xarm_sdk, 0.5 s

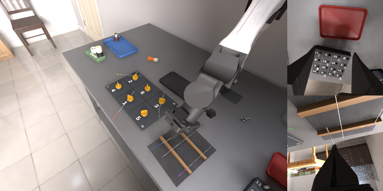R 444 -254 65, 62 -4 -78, 8 100 1, 0. L 259 49 138, 2 -4 -100, 4 100 -4, 75. Camera 646 -159 496, -40 -52 -75, -78 62 -1
right.set_servo_cartesian([444.2, -253.6, 65.2, 179.2, 38.3, 174.8])
right.set_gripper_position(0)
left.set_servo_cartesian([259.1, 48.7, 138.3, -178.0, 1.4, 177.5])
left.set_gripper_position(850)

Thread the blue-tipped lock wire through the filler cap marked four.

right.set_servo_cartesian([470.7, -362.1, 62.8, 180.5, 37.2, 171.3])
left.set_servo_cartesian([259.1, 48.5, 138.2, -178.0, 1.3, 177.5])
